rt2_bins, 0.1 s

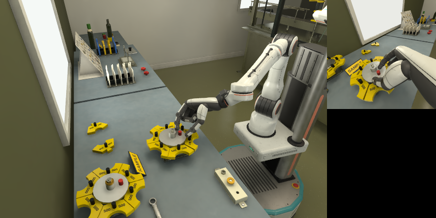R 642 190 105, 60 30 -74, 50 -87 5, 19, tips 31 34 177, 30 92 178, 8 57 91, -14 54 83, -31 53 78. Camera 893 895 700, -19 -82 -55, -97 24 -3

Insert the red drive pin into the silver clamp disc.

0 128 128 137 128 128 128 216 127 133 128 128 128 128 128 128 128 128 128 128 128 128 128
